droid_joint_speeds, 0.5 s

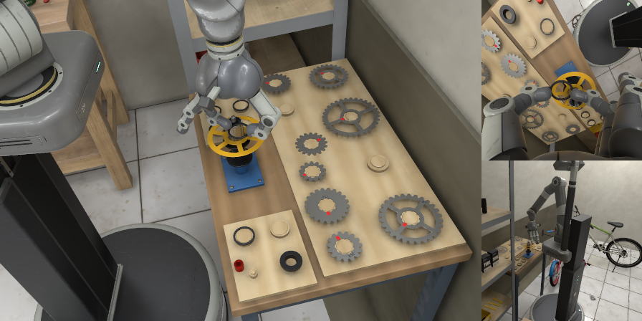R joints 39 19 36 133 -31 39 -150, 441 -35 978, 0 -1 -100, -90 44 -1, 32, tips 0 -29 158, 30 108 170, 0 25 160, -30 109 169. Torso joints 822. Base. Camera 507 -669 1567, -8 68 -73, 99 0 -11

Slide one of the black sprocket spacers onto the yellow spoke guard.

[-0.33, 0.03, -0.07, 0.09, -0.04, -0.14, 0.65, 0.89, 0.000, 0.000, 0.000, 0.000, 0.000, 0.000, 0.000, 0.000, 0.000, 0.000, 0.000, 0.000, 0.000, 0.000, 0.000, 0.000]
